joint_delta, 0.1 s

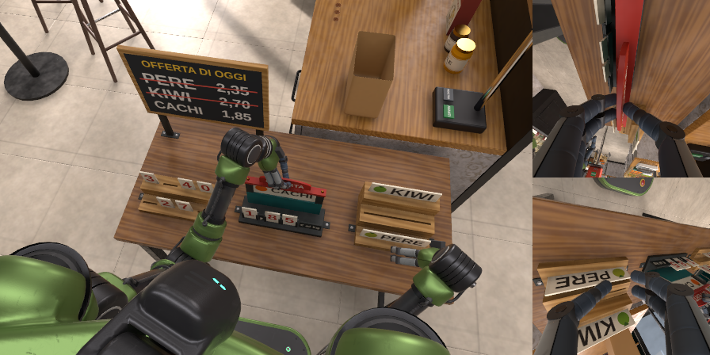R joints 40 -3 132 6 -103 -132, 399 -377 1006, 29 47 -83, -27 87 40, 26, tips 0 -22 145, 12 21 146, -12 21 146. L joints -20 19 112 9 -91 -149, 537 -33 1053, -13 -42 -90, 99 -6 -11, 5, tips 0 11 145, 12 -11 147, -12 -11 147. Torso joints 671. Base. Camera 59 -91 1991, 45 10 -89, 19 -98 -2

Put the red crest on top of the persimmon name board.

R500500501500500500501t500499500i500499500m500500500 L500517513500471505519t500513500i500489499m500488499 B500500500
